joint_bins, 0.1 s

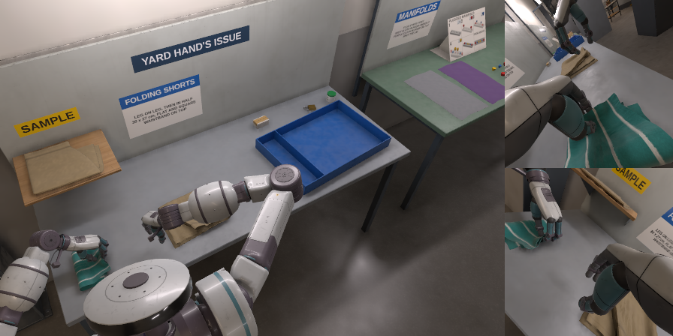R joints 131 59 -112 133 -130 61 -108, 613 -152 943, 1 0 -100, 97 25 1, 49, tips 21 23 153, 30 93 155, 6 93 155. L joints 80 41 -53 96 94 -71 -50, 705 92 851, 0 -11 -99, 0 99 -11, 15, tips 21 -40 153, 30 -76 154, 6 -76 154. Torso joints 416. Base. Camera -345 8 2328, 57 -38 -73, -53 -85 2

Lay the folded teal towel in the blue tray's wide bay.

128 128 128 128 128 128 128 106 128 128 128 128 128 128 128 128 128 128 127 128 128 127 128 129 43 128 127 128 128 128 128 128 129 128 128 128 128 128
